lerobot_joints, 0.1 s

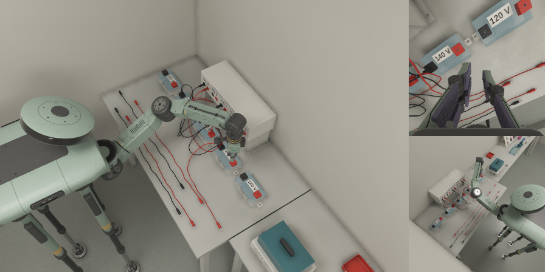R joints -13 113 80 73 -110 -105 -32, 732 -257 213, 0 0 -100, -53 -85 0, 19. Torso joints 589. Base. Camera 164 -962 1669, 29 49 -82, 86 -52 0
{"j1.pos": -12.9, "j2.pos": 112.8, "j3.pos": 80.2, "j4.pos": 73.1, "j5.pos": -109.7, "j6.pos": -105.3, "j7.pos": -32.4, "grip.pos": 16, "t1.pos": 589.4, "forward.pos": 0.0, "left.pos": 0.0, "turn_left.pos": 0.0}

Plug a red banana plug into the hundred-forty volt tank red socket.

{"j1.pos": -10.6, "j2.pos": 112.2, "j3.pos": 79.4, "j4.pos": 78.2, "j5.pos": -110.1, "j6.pos": -104.2, "j7.pos": -26.9, "grip.pos": 16, "t1.pos": 589.6, "forward.pos": 0.2, "left.pos": 0.0, "turn_left.pos": 0.0}
